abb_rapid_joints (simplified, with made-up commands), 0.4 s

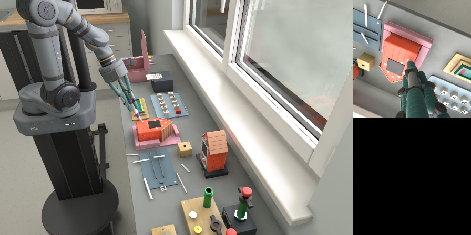R joints -44 -87 -5 142 -50 50 173, 121 360 965, 25 35 -90, -42 -80 -42, 16. Torso joints 710. Camera 1037 318 1557, -79 20 -58, 24 97 1
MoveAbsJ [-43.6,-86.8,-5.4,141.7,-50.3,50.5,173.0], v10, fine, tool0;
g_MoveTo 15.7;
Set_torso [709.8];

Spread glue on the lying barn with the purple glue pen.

MoveAbsJ [-44.8,-81.6,-9.5,144.6,-49.5,49.5,168.8], v60, fine, tool0;
g_MoveTo 8.4;
Set_torso [709.0];
